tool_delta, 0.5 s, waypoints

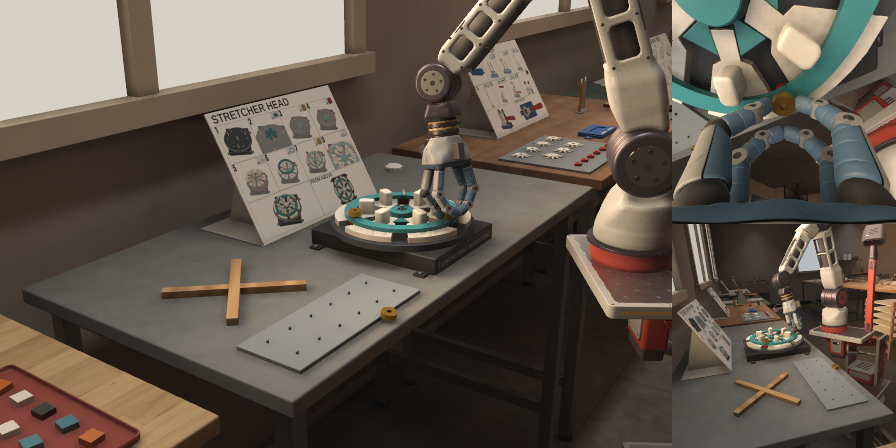R 221 491 1424, 11 97 -22, 90 0 43, 21, tips 18 -18 146, 18 18 146, -18 5 141, -18 -5 141. Base. Camera 584, -1 34 94, 100 2 0

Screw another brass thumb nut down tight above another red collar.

R500498500504500514484t501526488i500463479m500479487r500521487 B500500500
